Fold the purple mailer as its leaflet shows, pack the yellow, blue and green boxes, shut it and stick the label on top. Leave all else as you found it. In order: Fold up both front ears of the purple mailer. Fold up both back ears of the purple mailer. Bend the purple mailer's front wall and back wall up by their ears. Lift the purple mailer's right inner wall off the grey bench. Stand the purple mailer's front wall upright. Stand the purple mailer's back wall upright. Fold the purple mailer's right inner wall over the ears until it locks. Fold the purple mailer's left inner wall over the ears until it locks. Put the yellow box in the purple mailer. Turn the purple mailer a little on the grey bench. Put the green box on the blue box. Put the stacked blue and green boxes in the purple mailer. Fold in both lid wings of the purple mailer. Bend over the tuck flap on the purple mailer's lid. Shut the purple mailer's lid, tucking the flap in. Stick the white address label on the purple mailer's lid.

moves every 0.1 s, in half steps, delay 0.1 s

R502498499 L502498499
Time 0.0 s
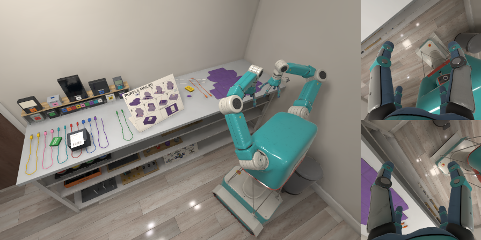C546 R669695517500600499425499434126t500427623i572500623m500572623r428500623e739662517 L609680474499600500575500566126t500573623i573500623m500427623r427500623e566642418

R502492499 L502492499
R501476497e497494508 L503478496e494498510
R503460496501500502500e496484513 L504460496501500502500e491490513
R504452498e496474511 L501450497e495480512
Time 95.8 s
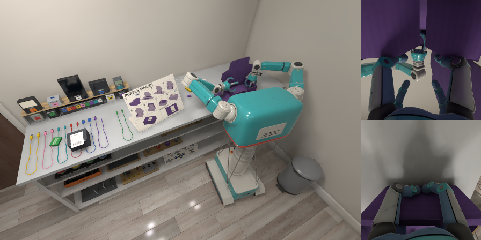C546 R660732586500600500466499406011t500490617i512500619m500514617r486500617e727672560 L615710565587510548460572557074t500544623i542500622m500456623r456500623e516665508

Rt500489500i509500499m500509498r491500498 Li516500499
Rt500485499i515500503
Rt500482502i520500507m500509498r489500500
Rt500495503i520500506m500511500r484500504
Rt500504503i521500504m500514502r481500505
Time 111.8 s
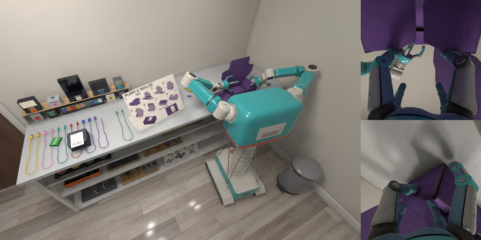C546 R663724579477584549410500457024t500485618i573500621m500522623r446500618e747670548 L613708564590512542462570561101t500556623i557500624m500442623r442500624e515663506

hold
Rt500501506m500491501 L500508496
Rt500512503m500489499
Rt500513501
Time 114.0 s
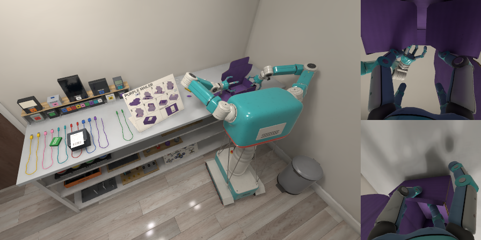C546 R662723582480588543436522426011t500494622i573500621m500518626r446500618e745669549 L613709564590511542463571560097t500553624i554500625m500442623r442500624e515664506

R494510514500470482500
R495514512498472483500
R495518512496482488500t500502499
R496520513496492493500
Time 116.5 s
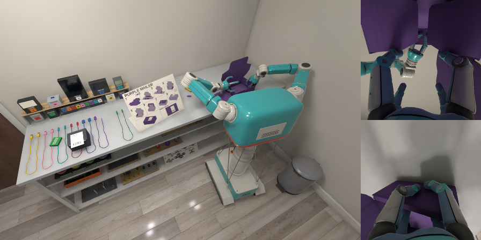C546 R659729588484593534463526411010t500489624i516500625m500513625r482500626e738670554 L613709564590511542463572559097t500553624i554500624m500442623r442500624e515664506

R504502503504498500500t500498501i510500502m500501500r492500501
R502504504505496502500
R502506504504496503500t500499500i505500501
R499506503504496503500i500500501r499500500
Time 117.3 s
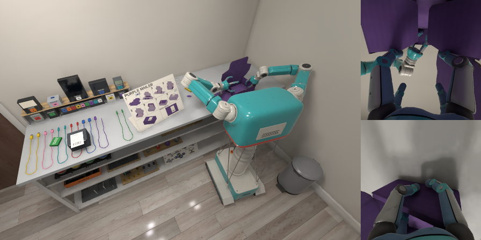C546 R659730589479590539468531411014t500488624i522500627m500515625r477500627e740671553 L613709564590511542463572559097t500553624i554500624m500442623r442500624e515664506

R496504502505494502500m500497499
R496502502504496503500
R496502502504496503500
hold
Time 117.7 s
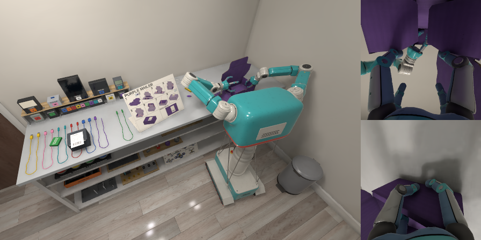C546 R658731589476588541470534411014t500487624i522500627m500514625r478500627e741672553 L613709564590511542463572559097t500553624i554500624m500442623r442500624e515664506

hold
hold
R498500501m500497499
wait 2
R496500504t500502499
R495500507503500501500
R494498510504498503500
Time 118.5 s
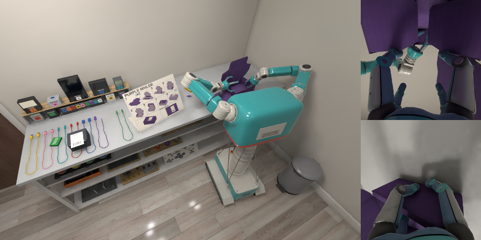C546 R657731590475587542470534411014t500487624i522500627m500514625r478500627e741673553 L613709564590511542463572559098t500553624i554500624m500442623r442500624e515664506

R492496511504498503500
R493496513504500503500
R493496513
R493494513504500503500m500497499
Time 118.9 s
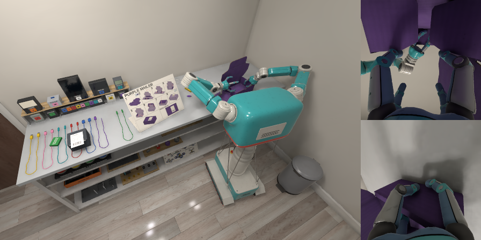C546 R656731592473586544470536412014t500488624i522500627m500514625r478500627e740673553 L613709564590512542463572559098t500554624i554500624m500442623r442500624e515664506

R493494513505500502500
R494496510
R496496509503500501500t500501500m500496499
hold
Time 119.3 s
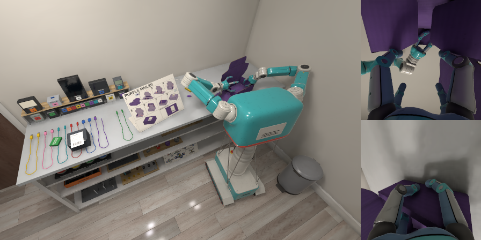C546 R654731595473584546470538412013t500488624i522500627m500515625r478500627e739674554 L613709564590512542463572559098t500554624i555500624m500442623r442500624e515664506

R499498503
Rm500495498
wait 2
R499500503499498498500m500495498 L500514496
R498500505497496499500t500500501 L497514495499498503500
R496500506495496498500 L497514495498494501500
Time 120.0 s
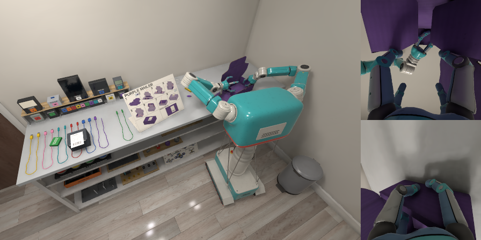C546 R654731595472584546470538412013t500488624i522500627m500515625r478500627e739674554 L613709564590512542463572559098t500554624i554500624m500442623r442500624e515664506

R496502506494496496500m500494497 L497514495498494501500
R496504506496496496500 L497514495499496503500
R496504506496496496500t500500499 L497514495499494503500
R496502506494496496500 L497514495500494500500
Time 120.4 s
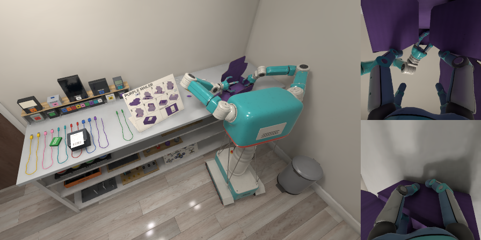C546 R653731596473586542474535410013t500487625i522500627m500514625r478500627e737674555 L612709564588512546460572558098t500553624i554500624m500442623r442500624e513665505

R496504506494496496500 L498514496498494501500
R498504505496498496500 L498514496
R499502503498498496500t500501499m500496499 L498514496499498503500
hold
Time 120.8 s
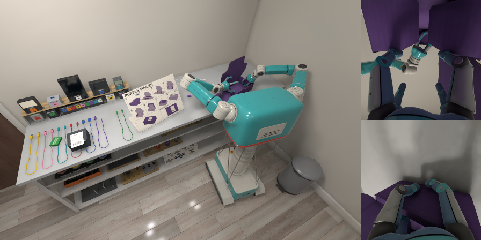C546 R652732597474589538477532408013t500487624i522500627m500513624r478500627e735674557 L612709564586512549458572556097t500553624i555500624m500442623r442500624e513666505

hold
R499500503504498503500
R498500501504496504500m500497499
R499500498507496505500
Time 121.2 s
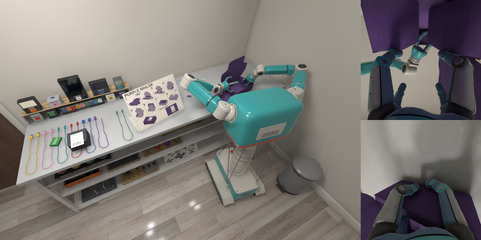C546 R652732597473588538478533408013t500487624i522500627m500513624r478500627e735674556 L612709564586512550458571556097t500553624i555500624m500442623r442500624e513665505

R499500498510496506500
R497504499507496505500e509500495
R497506499t500503499
R499510498
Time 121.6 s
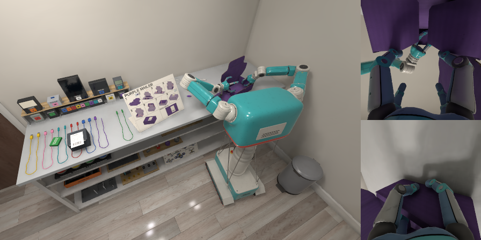C546 R652732597469585542479537410013t500486624i522500627m500513624r478500627e737675555 L612709564586512550458571556097t500553624i555500624m500442623r442500624e513666505

R497514499m500498500
R497516499
R499520498m500499500
Rt500504499
R499520498
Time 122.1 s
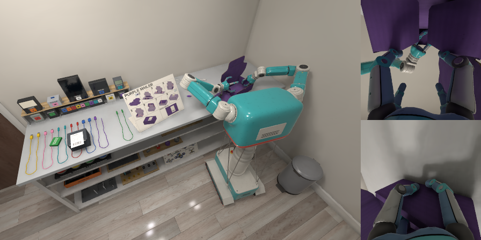C546 R652732597469585542480537409013t500486624i522500627m500513625r478500627e737675555 L612709563586512550458571556097t500553624i554500624m500442623r442500624e513666505

hold
Rm500500499
Rt500505499m500500499
Rm500501500
hold
Rt500505498
Rt500503497i502500499m500502500r498500500
R497514499t500492497i507500497m500513499r493500498
R499508498499498503500t500486496i508500497m500518498r492500497
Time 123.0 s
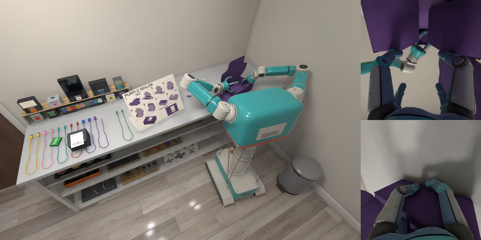C546 R652732597469586542480537409014t500487625i522500627m500514624r478500627e737675556 L612709563586512550458571556097t500553624i554500624m500442623r442500624e513666505

R499500498498498501500t500485497i505500498m500518498r495500498
R501494502499500498500t500490499i502500498m500513498r498500498
R501492502498502496500t500497501r501500499
R500490500493502495500t500501502i499500499
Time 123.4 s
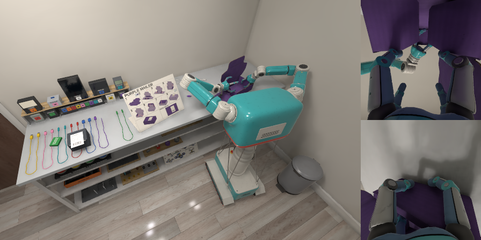C546 R652732597470587539482535408046t500472621i528500624m500531622r472500624e737674556 L612709564586512550458571556097t500553624i555500624m500442623r442500624e513666505

R502492499489500492500m500499500
R502492499489500492500m500497500
R502492499491500491500m500495500
R502492499491500491500m500494500r502500499
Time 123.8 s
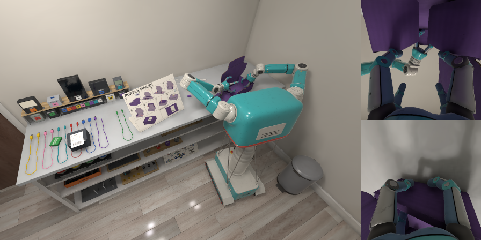C546 R652731597475591533483529406048t500473623i527500623m500534622r472500624e734673557 L612709564586512550458571556097t500553624i555500624m500442623r442500624e513666505

R500494500492500493500m500494501
R500496500494500496500m500494501
Rm500493501r502500500
Rm500493500r501500500
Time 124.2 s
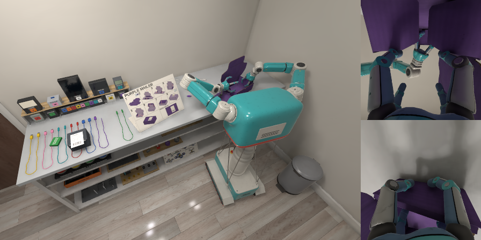C546 R652730596479594527484524404044t500473623i527500623m500531623r473500623e731672558 L612709564586512550458571556097t500553624i555500624m500442623r442500624e513666505

hold
Rm500494498r499500500
hold
Rm500495498
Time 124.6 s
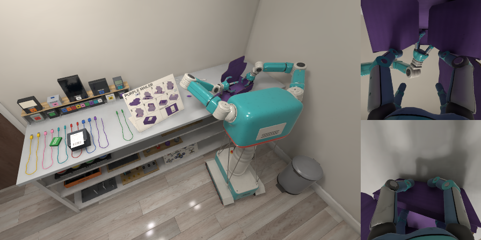C546 R652730596479594527484524404041t500473623i527500623m500528624r474500623e731672558 L612709564586512550458571556097t500553624i555500624m500442623r442500624e513666505

hold
hold
R497498504506500504500t500508500i493500500m500498500r507500500
R493498508513500509500t500512500i488500500m500499500r512500500
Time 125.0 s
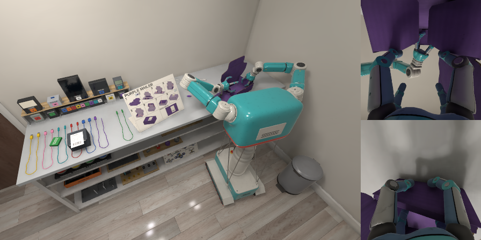C546 R652730596479594527484524404040t500473623i527500623m500526623r473500623e731672558 L612709564586512550458571556097t500553624i555500624m500442623r442500624e513666505

R492496511516500514500t500512500i488500500
R490496512519500515500t500502498i495500498m500494498r505500498
R488496513519500515500t500510493i484500490m500478490r517500490
R490496512518500513500t500518487i474500480m500467481r527500480
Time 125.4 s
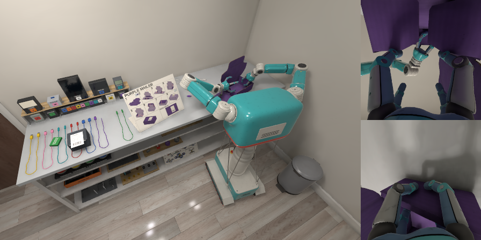C546 R650729599471588538481534408028t500484623i517500623m500525623r482500624e734673557 L612709564586512550458571556098t500553624i555500624m500442623r442500624e513666505

R495498507513500509500t500521485i470500477m500467477r530500477e511500495
R496500502508498507500t500519486i471500476m500474479r529500476
R496500502505500506500t500521483i468500471m500470475r532500470
R498502501505500506500t500522482i466500469m500469473r533500468
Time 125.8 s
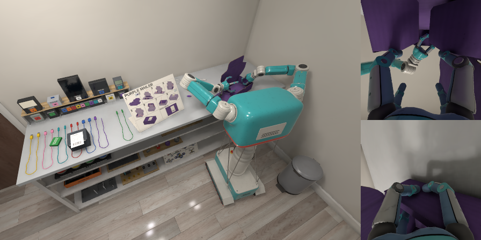C546 R649729601465581546479541411011t500489619i513500619m500512618r487500620e736674556 L612709564586512550458571556098t500553624i555500624m500442623r442500624e513665505

R498498501
R498496501504502503500r533500468
hold
hold
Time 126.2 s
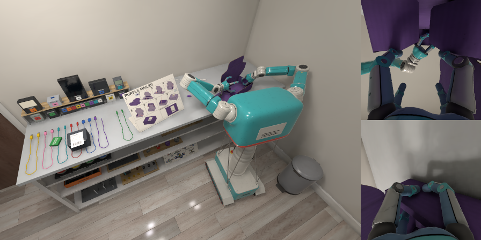C546 R648730601463580547479542412010t500489619i513500619m500512618r487500620e737675556 L612709564586512550458572556098t500553624i555500624m500442623r442500624e513665505

hold
R500500500504500503500
R498504501504498503500
R497506499504498503500
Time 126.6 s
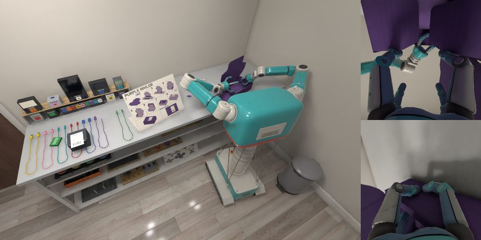C546 R648730601463580547480542412010t500489619i513500619m500512618r487500620e737675556 L612709564586512550458572556098t500553624i555500624m500442623r442500624e513665505

R499508498504498503500t500519485i469500473m500472477r530500473
R499514498t500522482i466500469m500469473r533500468
R499518498
R499524498
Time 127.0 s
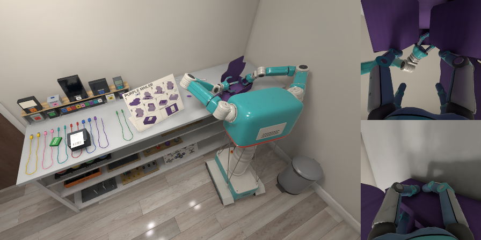C546 R648730601462579547480543412010t500489619i513500619m500512618r488500620e737675555 L612709564586512550458571556098t500554624i555500624m500442623r442500624e513665505

R497528499
R497532499
R497536499
R497538499
R497540499
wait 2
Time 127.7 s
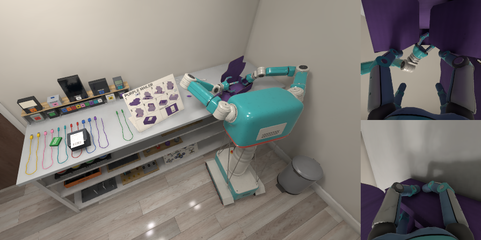C546 R648730601462579547481543412011t500489619i513500619m500513618r488500620e737676556 L612709563586512550458571556098t500554624i554500624m500442623r442500624e513666505

hold
R497534499
R499526498 L502512499
R499518498 L501510497
R499510498 L501506497
R499506498 L501504497
R499504498 L501502497
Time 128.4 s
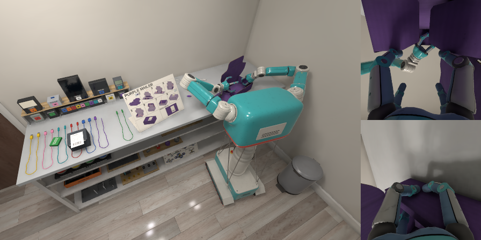C546 R648730601462580547481543412010t500489619i513500619m500512618r488500620e737676555 L612709563586512550457571556098t500554624i555500624m500442623r442500624e513665505

L501500497500500500500i513500497
hold
R501504497503500501500 Li510500498
Li505500499
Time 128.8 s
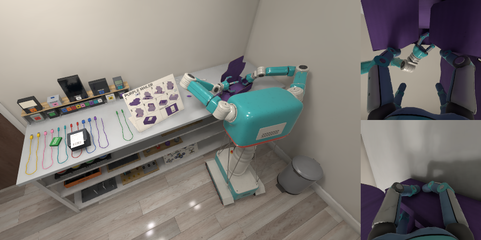C546 R648730601461580547481543412010t500489619i513500619m500512618r488500620e737676555 L612708564586512550458572555101t500556624i559500623m500442623r442500624e513665504

Li501500499
Li498500499
Li497500499
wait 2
R501502497 Li499500500
R501500497 L501500497
L501498497
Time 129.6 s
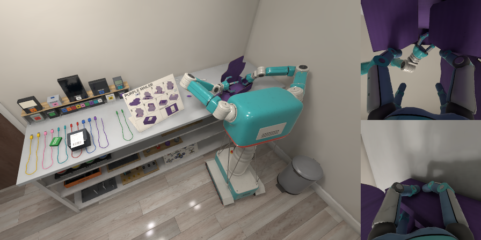C546 R648730601462580547481543412010t500489619i513500619m500512618r488500620e737676555 L612708564586512550457571556100t500555624i555500622m500442623r442500624e513665504

hold
R499506498
R499510498
R499516498
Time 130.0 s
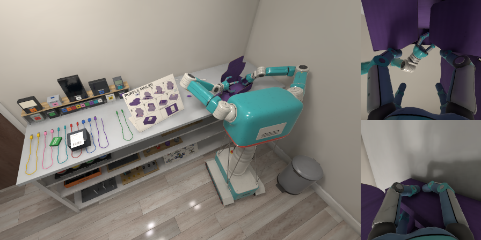C546 R648730601461580547481543412010t500489619i513500619m500512618r488500620e737676555 L612708563586512550457571556101t500556624i555500622m500442623r442500624e513665504

R499524498
R499530498
R499536498
R499540498
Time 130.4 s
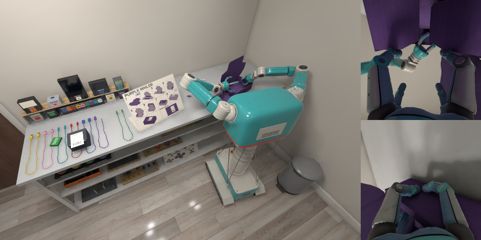C546 R648730601461579547481543412011t500489619i513500619m500513618r488500620e737676555 L612708563586512550457571556101t500557623i555500622m500442623r442500624e513665504

R499544498
hold
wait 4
L499500507
L497500508
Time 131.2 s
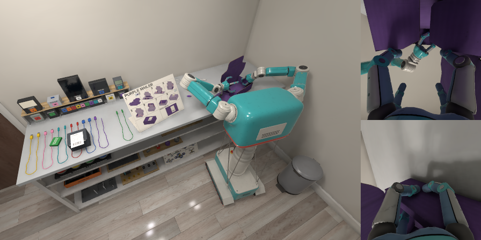C546 R648730601461579547481543412011t500489619i513500619m500513618r488500619e737676556 L612708563586512550457571556101t500557623i555500622m500442623r442500624e513665504

L499500507
hold
hold
R499536498 L499502503
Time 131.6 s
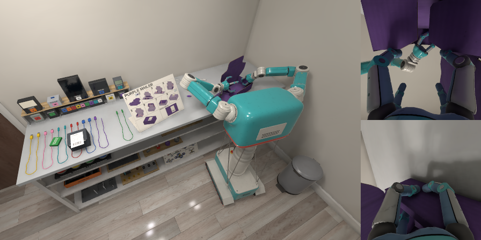C546 R648730601461579547481543412011t500489619i513500619m500513618r488500619e737676556 L612708563586512550457571556101t500556624i555500622m500442623r442500624e513665505

R499528498t500518487i471500477m500473480r528500476e496510502 L499504503
R499518498t500503497i488500493m500490495r511500492
R499508498t500488503i509500502m500510504r490500502
R500502496t500484504i515500504m500516505r484500503
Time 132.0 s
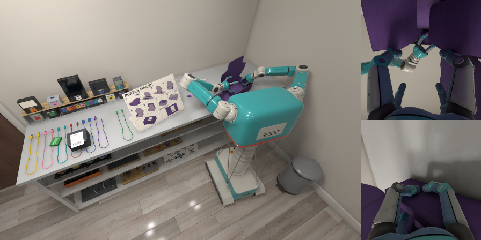C546 R648730601461580547481543412011t500488619i513500619m500513618r488500620e737675556 L612708564586512550457571556100t500555624i555500622m500442623r442500624e513665505

R500496496500500500500t500482505i517500505m500519506r482500504
R500494496499500498500t500490502i514500503m500516504
R500492496498502496500t500497500i505500501m500511502r495500501 Li501500500
R500494496496502496500t500501500i500500499m500507501r500500501 Li502500500
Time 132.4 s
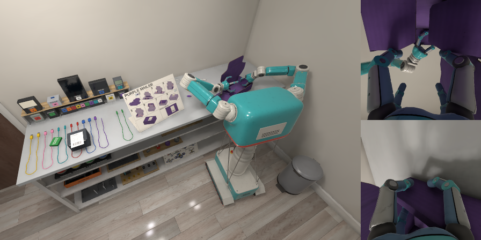C546 R648730600462580546482542411045t500471623i528500623m500529623r472500623e737675556 L611708564586512550457571556100t500555624i554500623m500442623r442500624e513665505

R500494496i498500500m500503501r502500500
R501496497498500496500m500500501
R501496497t500501500m500498500
Rm500496500
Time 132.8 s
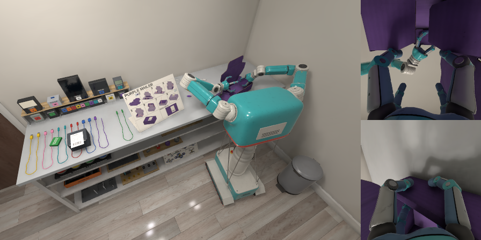C546 R648729599464583544482540410050t500472623i528500623m500535625r472500623e736674556 L611708564586512550457571556100t500556624i555500623m500442623r442500624e513665505

Rm500495499
Rm500494499
Rm500494498
Rm500493498
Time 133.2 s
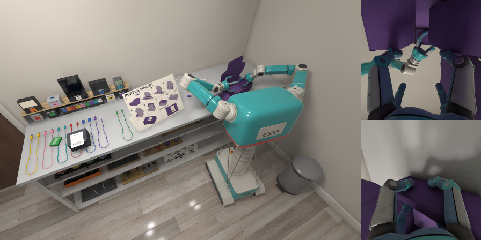C546 R648728599465583544483540410047t500472623i528500623m500533625r472500623e736674556 L611708564586512550457571556100t500556624i555500623m500442623r442500624e513665505

Rm500493498
hold
Rm500494499
Rm500495499
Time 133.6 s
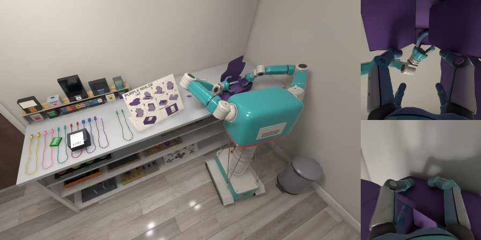C546 R648728599465583544483540410043t500472623i528500623m500529623r472500623e736674556 L611708564586512550457571556100t500556624i555500623m500442623r442500624e513665505

Rt500505500i494500500m500499500r505500500
R501500502501500502500i490500500m500501500
R501502502502500504500t500505500i495500500r505500500
R501502502504500503500t500505500i494500500r505500500
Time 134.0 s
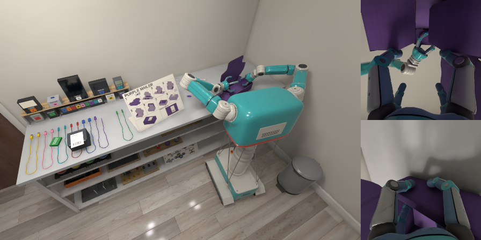C546 R648729599464583544482540410039t500476623i524500623m500528623r475500623e736674556 L611708564586512550457571556100t500555624i555500623m500442623r442500624e513665505

R499502503504500504500t500505500i498500500r505500500
R499504503504500504500t500502499i497500499m500497499r502500499
R501506502504500504500t500512493i480500489m500479491r519500490
R501508502t500522485i466500476m500464479r533500477
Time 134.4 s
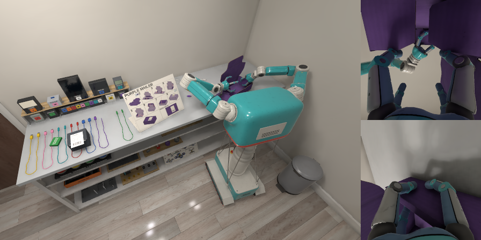C546 R648729600462580546481542411035t500480623i520500624m500529623r479500623e737675556 L611708564586512550457571556100t500556624i554500623m500442623r442500624e513665505

R500514500t500529478i460500464m500459469r540500465
R496516497t500522484i466500470m500474480r531500473
R496524497t500520486i467500471m500474481r531500474
R496530497501500502500t500519486i467500472m500475482r530500475
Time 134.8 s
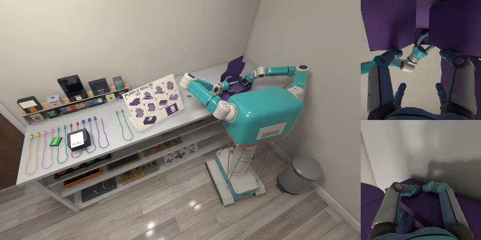C546 R648730601462579547481543412011t500488618i513500620m500513617r487500619e737676555 L611708564586512550457571556100t500556624i554500623m500442623r442500624e513665505

R496538497t500519487i468500473m500476483r530500476
R497544499t500518487i468500474r529500476
R497548499
Ri469500475m500477484r528500477
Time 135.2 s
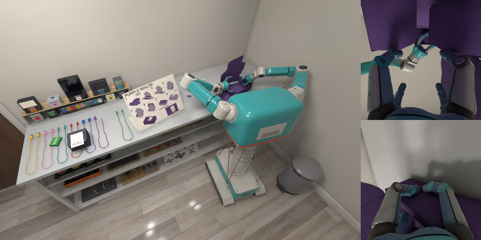C546 R648730601461579548481544412011t500488618i513500620m500513617r488500619e737676555 L611708563586512550457571556101t500556624i554500623m500442623r442500624e513665505

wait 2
Rt500517489i470500477m500478486r527500479
Rt500508495i481500488m500487494r517500489
R497550499t500494502i501500499m500504503r497500500
Rt500485504i514500503m500514506r485500504
Rt500484505i516500504m500517507r483500505
